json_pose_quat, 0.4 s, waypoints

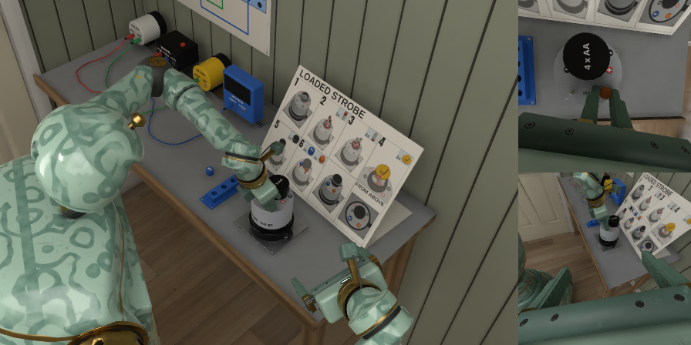R 459 -114 326, 4 85 -53, 96 12 26, 110. L 483 214 133, 35 6 -94, 20 -98 1, 17. Base. Camera 127 -622 1186, 25 64 -72, 94 -35 1
{"right": {"position": [0.459, -0.114, 0.326], "rotation": [0.276, -0.531, -0.694, -0.400], "gripper": 0.110}, "left": {"position": [0.483, 0.214, 0.133], "rotation": [0.012, -0.979, -0.100, -0.179], "gripper": 0.017}, "base": [0.000, 0.000, 0.000]}

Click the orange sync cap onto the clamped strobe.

{"left": {"position": [0.483, 0.214, 0.135], "rotation": [0.014, -0.978, -0.101, -0.180], "gripper": 0.048}}
